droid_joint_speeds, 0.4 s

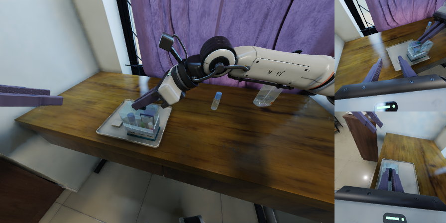R joints 99 39 -84 116 -88 46 12, 454 57 150, 28 74 -62, 94 -35 0, 11. L joints 100 96 -72 128 -73 57 0, 444 290 202, 67 -47 -57, -57 -82 0, 59. Torso joints 153. Base. Head -6 42. Camera 153 -9 379, 74 -8 -67, -10 -99 0

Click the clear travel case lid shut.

[0.01, 0.01, -0.09, 0.02, -0.04, -0.08, 0.01, 1.00, 0.00, 0.00, 0.00, 0.00, 0.00, 0.00, 0.00, 0.54, 0.001, 0.000, 0.000, 0.000, 0.00, 0.00]
